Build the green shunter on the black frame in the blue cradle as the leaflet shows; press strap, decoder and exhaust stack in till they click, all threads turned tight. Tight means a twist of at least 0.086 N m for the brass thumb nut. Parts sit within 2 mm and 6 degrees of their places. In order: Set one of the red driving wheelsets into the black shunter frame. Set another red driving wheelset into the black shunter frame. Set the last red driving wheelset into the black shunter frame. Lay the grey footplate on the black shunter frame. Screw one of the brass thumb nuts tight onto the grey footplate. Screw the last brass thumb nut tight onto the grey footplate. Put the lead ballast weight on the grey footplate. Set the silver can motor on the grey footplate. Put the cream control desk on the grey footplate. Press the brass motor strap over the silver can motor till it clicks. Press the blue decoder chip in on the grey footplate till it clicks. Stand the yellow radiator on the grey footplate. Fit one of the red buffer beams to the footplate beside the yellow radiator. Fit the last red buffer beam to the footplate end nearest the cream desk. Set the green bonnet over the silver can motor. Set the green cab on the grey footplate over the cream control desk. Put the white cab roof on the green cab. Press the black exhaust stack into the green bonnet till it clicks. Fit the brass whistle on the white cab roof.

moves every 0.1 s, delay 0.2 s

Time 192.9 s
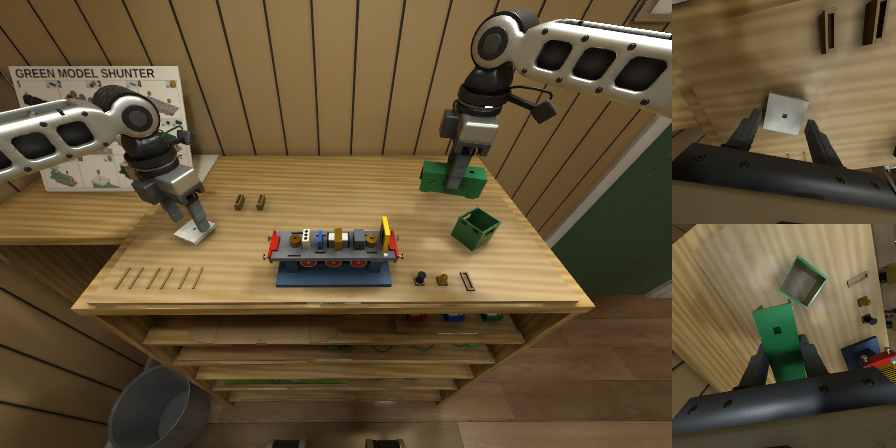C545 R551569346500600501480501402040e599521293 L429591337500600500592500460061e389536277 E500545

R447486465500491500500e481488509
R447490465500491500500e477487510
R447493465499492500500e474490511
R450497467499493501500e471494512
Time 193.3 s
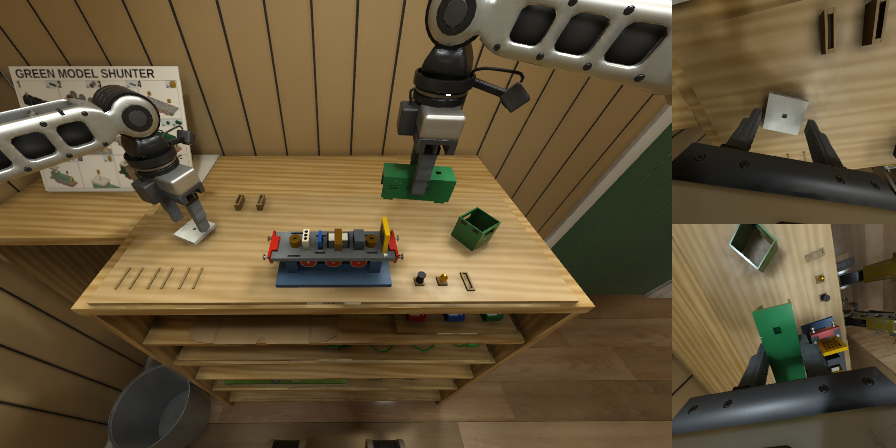C545 R528563330501600501493501400040e591516296 L429591337500600500592500460061e389536277 E500545

R455499470500495501500e472494510
R466501477500497500500
R477502485500498500500
R487502492
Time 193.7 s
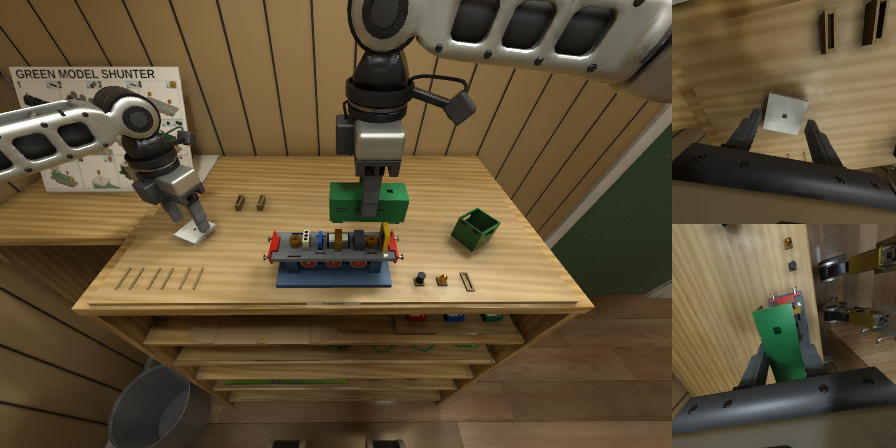C545 R509562317501600500501500400040e579513301 L429592337500600500592500460061e389536277 E500545

R494501496
hold
hold
hold
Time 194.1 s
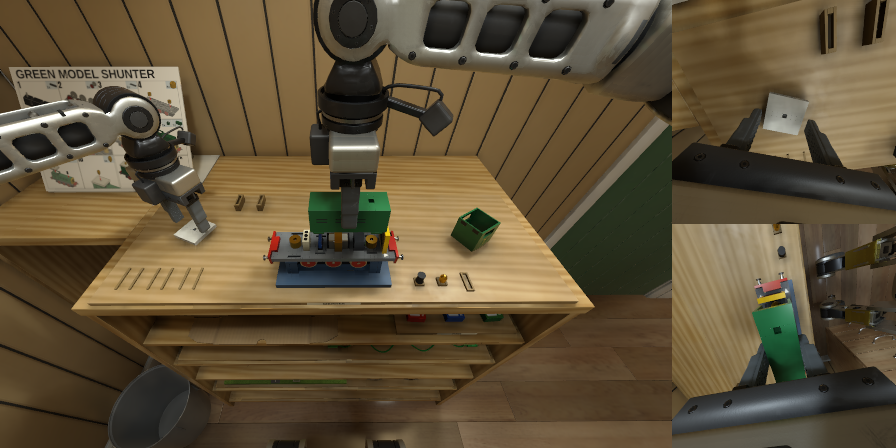C545 R506563315500600500502500400040e576513301 L429592337500600500592500460061e389536277 E500545

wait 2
R500504501
R500510502
R500515501499499500500
R500517500
R500518500500500500500
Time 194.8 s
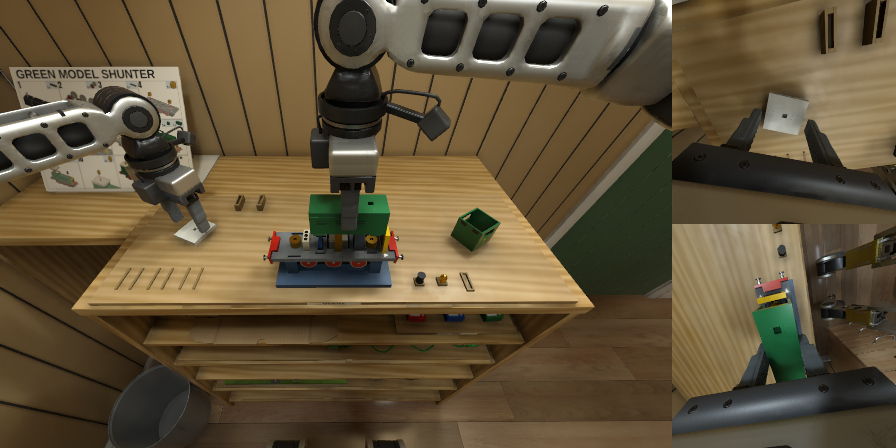C545 R506566315500600500502500400040e576515302 L429592337500600500592500460061e389536277 E500545

R500518500
R500514500
R500516499
R500517499
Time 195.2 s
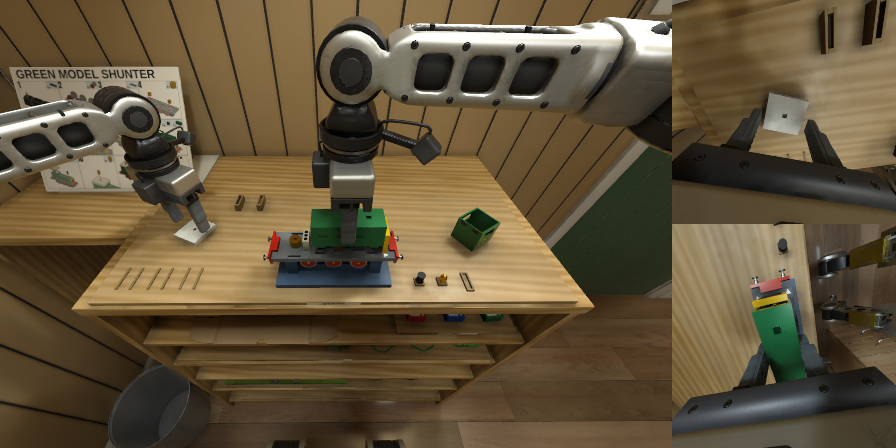C545 R506572316500600501502501400040e577518303 L429591337500600500592500460061e389536277 E500545

R500518499
hold
R500516499497500499493
R500516499496499499504
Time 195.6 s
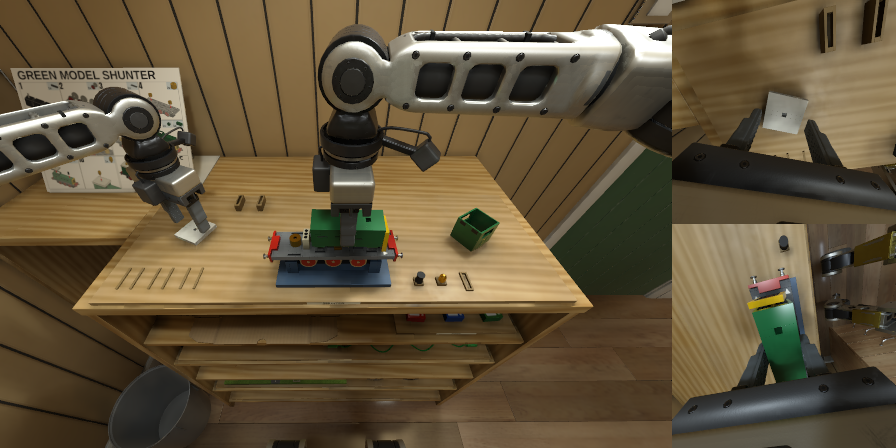C545 R505573316499600503502503400042e577519303 L429592337500600500592500460061e389536277 E500545

R500516499496499499500
hold
hold
hold
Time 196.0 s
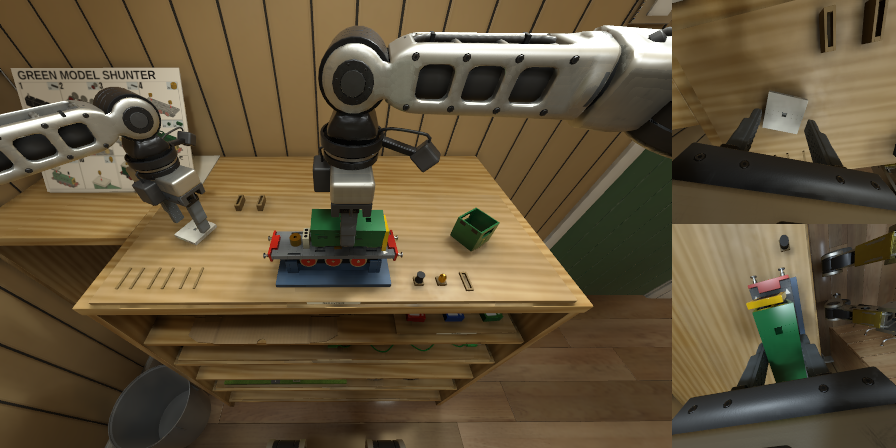C545 R505573316499600503502503400042e577519303 L429591337500600500592500460061e389536277 E500545

hold
R500509499
R500501499e497497500
R500488499
R500475499
R500473500
